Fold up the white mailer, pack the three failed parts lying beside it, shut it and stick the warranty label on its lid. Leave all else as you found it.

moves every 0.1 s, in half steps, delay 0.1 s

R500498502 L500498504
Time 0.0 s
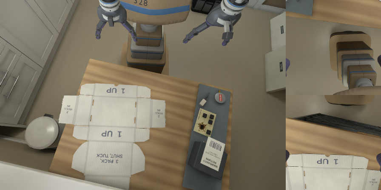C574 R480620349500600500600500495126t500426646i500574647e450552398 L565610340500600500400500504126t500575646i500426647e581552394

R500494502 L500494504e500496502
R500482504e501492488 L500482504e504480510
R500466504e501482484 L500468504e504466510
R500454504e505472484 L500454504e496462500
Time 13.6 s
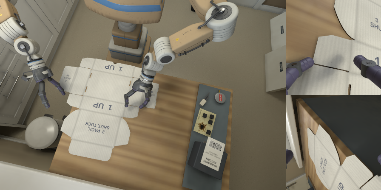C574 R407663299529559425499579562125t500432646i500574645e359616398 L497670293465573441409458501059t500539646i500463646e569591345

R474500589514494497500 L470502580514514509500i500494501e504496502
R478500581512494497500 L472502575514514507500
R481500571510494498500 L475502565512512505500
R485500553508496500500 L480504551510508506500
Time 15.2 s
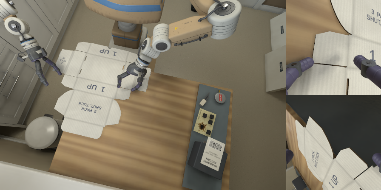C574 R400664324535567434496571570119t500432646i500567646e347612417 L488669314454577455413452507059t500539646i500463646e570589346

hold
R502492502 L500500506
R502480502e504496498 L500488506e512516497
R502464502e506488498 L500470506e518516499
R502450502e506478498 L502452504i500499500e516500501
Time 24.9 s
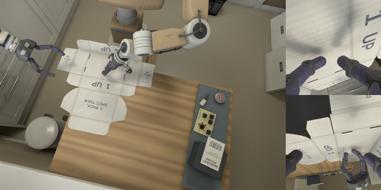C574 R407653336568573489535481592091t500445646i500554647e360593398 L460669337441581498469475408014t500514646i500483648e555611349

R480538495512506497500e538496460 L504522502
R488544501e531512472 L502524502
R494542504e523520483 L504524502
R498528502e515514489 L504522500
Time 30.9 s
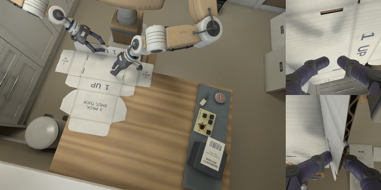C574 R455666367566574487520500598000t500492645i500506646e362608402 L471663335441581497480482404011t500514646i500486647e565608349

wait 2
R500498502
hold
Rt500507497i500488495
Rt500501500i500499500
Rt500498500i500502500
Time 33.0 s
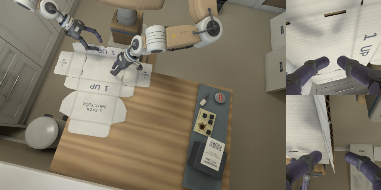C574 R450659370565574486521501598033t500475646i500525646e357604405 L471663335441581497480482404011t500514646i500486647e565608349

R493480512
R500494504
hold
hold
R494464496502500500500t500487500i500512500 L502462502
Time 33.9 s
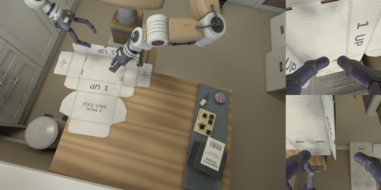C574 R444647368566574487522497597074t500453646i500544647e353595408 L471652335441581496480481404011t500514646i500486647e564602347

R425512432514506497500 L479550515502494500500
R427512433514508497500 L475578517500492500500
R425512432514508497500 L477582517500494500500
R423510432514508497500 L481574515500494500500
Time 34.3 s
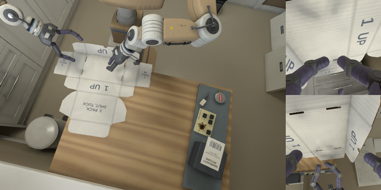C574 R427650352568573492526485595092t500445646i500554647e354593407 L467658337442581495484482403011t500514646i500486647e561605347

R425514432514508497500 L489562511
R433524437514508497500 L496542506498498502500
R439534445512508499500e578478418 L500528504
R456552464e571500438 L502520502
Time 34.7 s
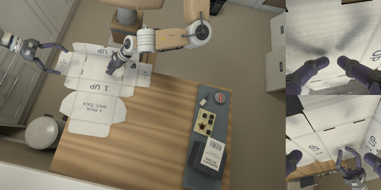C574 R411654338571571497530473591092t500445646i500554647e363589394 L464672339442581493486482403011t500514646i500486647e558614350

R473564485e550526464 L504522500i500499501
R490548498e529528481
R498518500e512512493 L506518496i500496504
Re504502498 Li500495505
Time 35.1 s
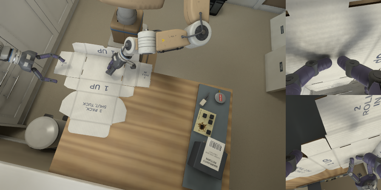C574 R404664333571571497532471590092t500445646i500554647e373591386 L463673340440580494486482403007t500514646i500490643e559616351

Li500494506
R502498500 Li500493506
Li500492506
Li500491506
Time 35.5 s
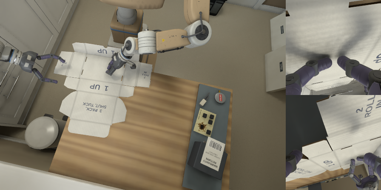C574 R404665333570571497533472590092t500445646i500554647e374592385 L463673340440580494486482403007t500514646i500490644e559616351

R502492502t500508500i500494500 L506516496i500490507
R502464502t500514500i500488500 L506500496i500490507
R502432502i500488500 L506482496i500489507
R504418504i500488500 L506466500i500490505
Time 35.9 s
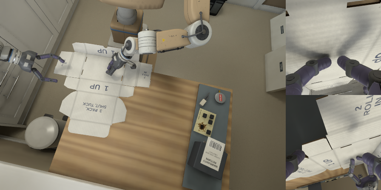C574 R404662332570571497533472590080t500452646i500549647e373590386 L464672340441580493487482403009t500514646i500488646e559615351

R513420513i500488500 L510454504
R538448536496496500500t500502500i500488500 L524460501i500504497
R559480553492492500500t500507500i500489500 L536476498i500507496
R567496561488490503500t500511500i500495500 L542484496i500506496
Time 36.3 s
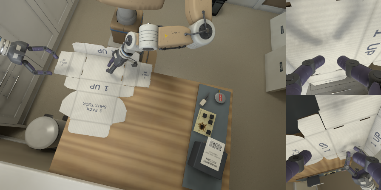C574 R407648335570572497532473591059t500459646i500535647e365584392 L466665339442581493487482403017t500514646i500480651e561611349

R569506561486490503500t500501500 L542488494i500503498
R571510561488490503500t500506499i500489498e476528539 L528492497
R571512561488490501500t500505500i500498500e481518531
R569512561488490501500t500508499i500493498e487518525
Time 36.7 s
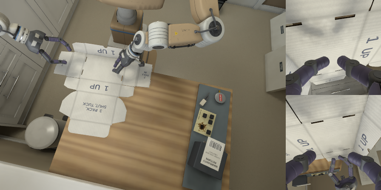C574 R421649347568573495526483595046t500466646i500528646e355591403 L474663338441581493487482403011t500514646i500487647e568609350

R569512563488490503500t500502500i500503501
R569510561488492503500i500503501
R571512561488492503500
R569512563488490503500
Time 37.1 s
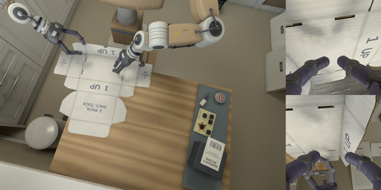C574 R435652360567574492520492598037t500472646i500526646e353594407 L474663338442581493487482403011t500514646i500487647e568609350

R565510557488490501500
R540504536492494500500
R515500515
hold
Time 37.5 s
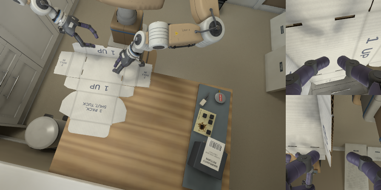C574 R447654371566574490515501599039t500471646i500527647e355599406 L474663338442581493487482403011t500514646i500487647e568609350

hold
R508512500t500504501i500495500
R516526495
R520532491t500505500i500495500
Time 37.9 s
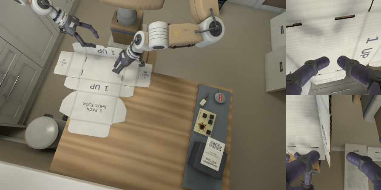C574 R448656371566574490514501599038t500472646i500527647e355599406 L474663338442581493487482403011t500514646i500487647e568609350

R521532487t500506500i500494500
R521532485t500506500i500495500
R519530485t500506500i500495500
R512518491t500506500i500494500
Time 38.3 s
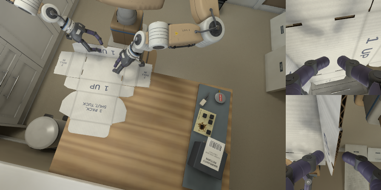C574 R452663368566574490514500599024t500479646i500520647e360605402 L474663338442581493487482403011t500514646i500487647e568609350

R504504498500500500500t500506500i500495500
Rt500506500i500494500
Rt500506500i500494500
Rt500506500i500494500
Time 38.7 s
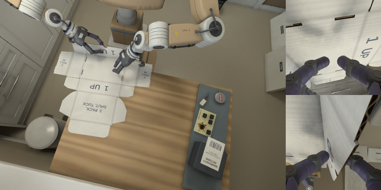C574 R454666366566574491514500599011t500487646i500514647e361606401 L474663338442581493487482403011t500514646i500487647e568609350

Rt500506500i500494500
Rt500505500i500494500
Rt500504498i500494497
Rt500509495i500485492
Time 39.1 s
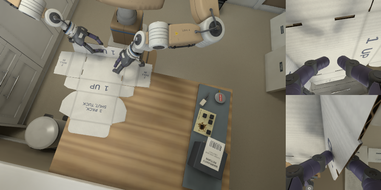C574 R454666366566574490514500599001t500492647i500509648e361606401 L474663338442581493487482403011t500514646i500487647e568609350

R502498502t500515491i500477487
Rt500516491i500476487
hold
Ri500476487
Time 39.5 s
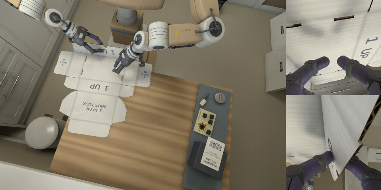C574 R454666366566574490514500599000t500494645i500508646e361606401 L474663338442581493487482403011t500514646i500487647e568609350

R502498502500506500500
R502496500500514500500
R500496498500512500500
R500498500
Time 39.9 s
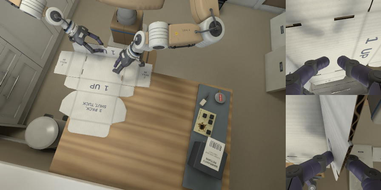C574 R454665366566574486520500598000t500494645i500508646e361607402 L474663338442581493487482403011t500514646i500487647e568609350

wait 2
Rt500512494i500481490
Rt500505498i500492497
Rt500499500i500501500
Rt500497500i500503500
Rt500496500i500505500
Rt500484500i500515500
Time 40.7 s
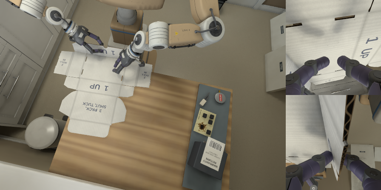C574 R454666366565574486521500598002t500491646i500510647e361607402 L474663338442581493487482403011t500514646i500487647e568609350

Rt500484500i500515500
Rt500488500i500511500
Rt500496500
Ri500501500
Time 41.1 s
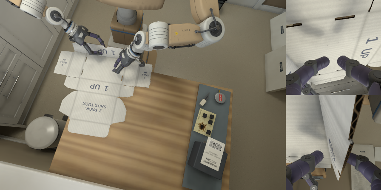C574 R454666366565574486521500598031t500476646i500523647e361607402 L474663338442581493487482403011t500514646i500487647e568609350

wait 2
R500496502
R491480512
R481460523
R475450529
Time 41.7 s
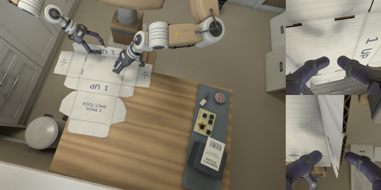C574 R452663367565574486521500598033t500475646i500525647e360606403 L474663338442581493487482403011t500514646i500487647e568610350

R475450527
R485468519
hold
hold
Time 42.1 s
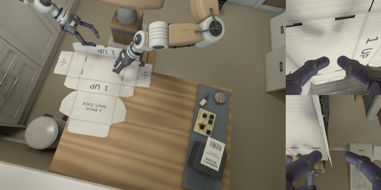C574 R448655372565574486521500598033t500475646i500525647e354600408 L474663338442581493487482403011t500514646i500487647e568609350

hold
R494464496502500500500t500495500i500505500 L502464502
R483436487504502500500t500483500i500516500 L502428502
R460454464508504498500t500472500i500528500 L500414504
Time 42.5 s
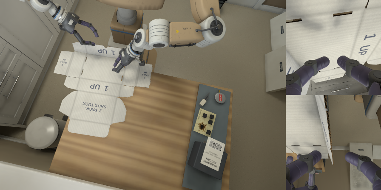C574 R447650371565574486521499598038t500472646i500527647e354598407 L474658338441581493487482403011t500514646i500487647e568608349

R437490443512506495500t500476500i500525500e492480508 L498430504e489444483
R425508432514506495500 L484488505e484476491
R420512430514508497500 L472548505
R423512432514508497500 L466580506
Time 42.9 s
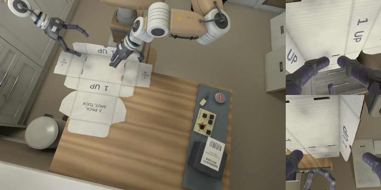C574 R433648358567573490525490596090t500446646i500553647e352593409 L471651338442581493487482403011t500514646i500487647e565599346

R425510432514508497500 L468582508
R425512432514508497500 L474574507
R425514432514508497500 L482564507
R431522439514508497500 L492544504
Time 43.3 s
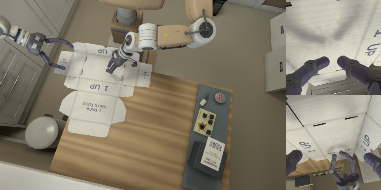C574 R416651343569572495530478593092t500445646i500554647e356591402 L465668339442581493486482403011t500514646i500487647e560609348

R439534447512508497500e576482424 L500528502
R458552466e567502441 L502522502
R475564485500502504500e548524464 L504522502
R490548498 L506522500500500498500
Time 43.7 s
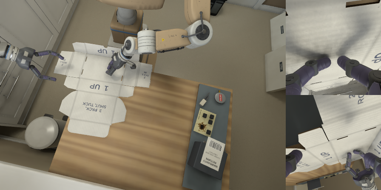C574 R405660333571570497533471590092t500445646i500554647e369588388 L463673340441580493486482403008t500514646i500489644e559614350

L506518496i500495503
Li500493505
Li500493506
Li500492506
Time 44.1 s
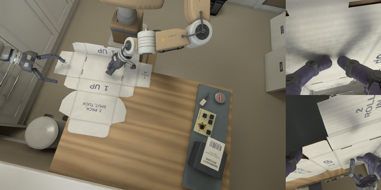C574 R404665333570571497533471590092t500445646i500554647e372591386 L463673340440580494486482403007t500514646i500490643e559614351

Li500492506
R502480502t500513500i500489500 L506508496i500491506
R502446502 L506492496i500490507
R504422502i500489500 L506474498i500490506
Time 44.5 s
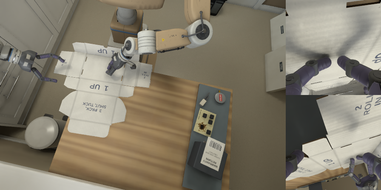C574 R404662333570571497533471590081t500452646i500549647e372591387 L463672340441580494486482403009t500514646i500489646e559614350

R508414506t500504500i500489500 L508458502
R525434525498496500500t500502500i500488500 L518456503i500500499
R548466546494494500500t500503500i500488500 L532468498i500505497
R563490557488492503500t500510500i500494500 L542480496i500506497
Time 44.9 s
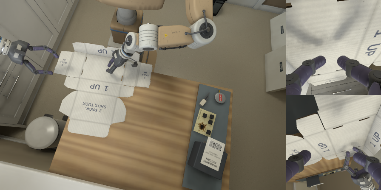C574 R407648335570572497532473591060t500459646i500536647e365583391 L466665339442581493486482403016t500514646i500482650e560610349

R569502561486490503500t500512500i500494500 L542486496i500504498
R571508561488490503500t500502499i500495499 L534490496
R571512561488490503500t500508498i500482496
R569512561488490501500t500504499i500495499
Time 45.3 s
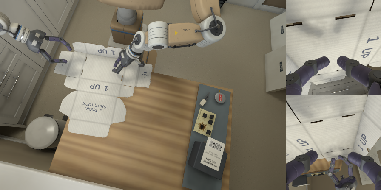C574 R421649348568573494527483595044t500467646i500528647e355589403 L474663338442581493486482403011t500514646i500486647e568608349

R569512561488492501500t500512498i500489497
R569512561488492503500t500500501i500507502
R571512563488490503500
R569510561488490503500
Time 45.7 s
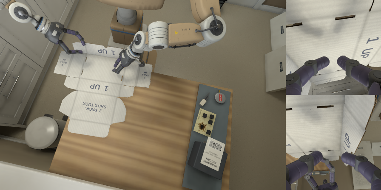C574 R435652360567574492521492597030t500475645i500522645e353594408 L474663338442581493486482403011t500514646i500486647e568608349

R569512561488490503500e510514490
R554508549490492502500i500502500
R525502523
hold
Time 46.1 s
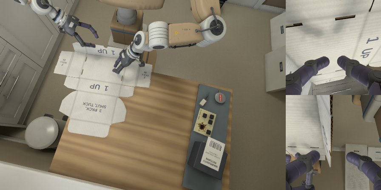C574 R448655371566575490515500599039t500472646i500527647e355597406 L474663338442581493486482403011t500514646i500486647e568608349

hold
hold
hold
R508512500t500505500i500495500
R516526495
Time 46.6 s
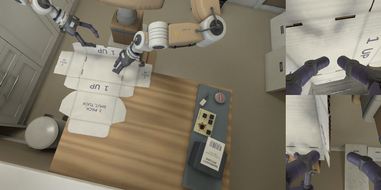C574 R448655371566575490515500599039t500472646i500528647e355598406 L474663338442581493486482403011t500514646i500486647e568608349

R519530489t500505500i500495500
R519532485t500505500i500495500
R521532485t500505500i500495500
R519528485t500505500i500495500
